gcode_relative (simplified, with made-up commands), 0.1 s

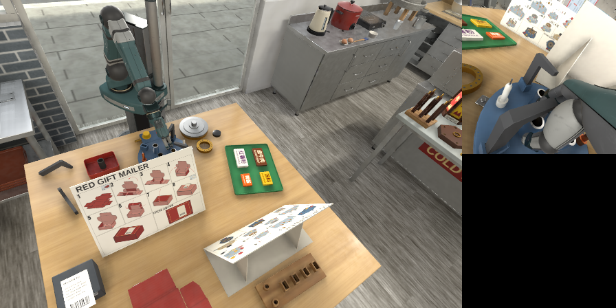R 296 473 65, -13 14 -98, 69 72 1, 37, tips 15 21 124, 24 72 125, 6 73 126. Base. Camera 980 984 1007, -63 -17 -76, -41 90 13

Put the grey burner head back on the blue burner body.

G91 G1 X0.0 Y0.1 Z11.8 A0.0 B0.0 C0.0 S36.8
